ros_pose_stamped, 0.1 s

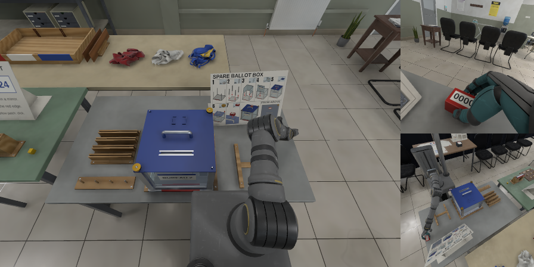R 561 -342 20, 57 -3 -82, -4 -100 0, 30, tips 13 17 104, 17 60 105, 3 59 105. Base. Head 0 56. Camera 11 158 819, 56 0 -83, 0 -100 0
pose: {position: {x: 0.5614, y: -0.3419, z: 0.0200}, orientation: {x: 0.954, y: -0.020, z: 0.298, w: 0.008}}
gripper: {position: 0.0298}
thumb: {thumb_x: 0.0128, thumb_y: 0.0171, thumb_z: 0.1042}
index: {index_x: 0.0166, index_y: 0.0596, index_z: 0.1053}
middle: {middle_x: 0.0030, middle_y: 0.0594, middle_z: 0.1053}
base: {forward: 0.0000, left: 0.0000, turn_left: 0.000}
head: {pan: -0.001, tilt: 0.978}

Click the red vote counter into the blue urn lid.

pose: {position: {x: 0.5615, y: -0.3418, z: 0.0331}, orientation: {x: 0.954, y: -0.020, z: 0.298, w: 0.007}}
gripper: {position: 0.0152}
thumb: {thumb_x: 0.0147, thumb_y: 0.0480, thumb_z: 0.0930}
index: {index_x: 0.0166, index_y: 0.0419, index_z: 0.1001}
middle: {middle_x: 0.0037, middle_y: 0.0472, middle_z: 0.1010}
